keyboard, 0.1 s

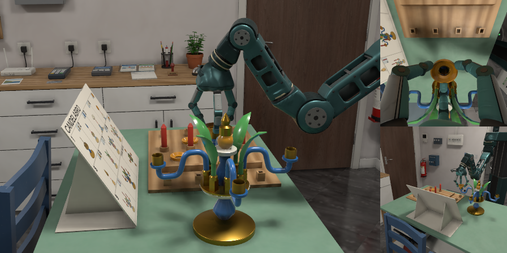R 59 359 1064, -1 100 -5, 91 -2 -42, 50, tips 0 -33 152, 29 17 151, -29 17 152. Base. Camera 571, 0 32 95, 100 1 0

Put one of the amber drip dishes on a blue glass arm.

> f4 x15
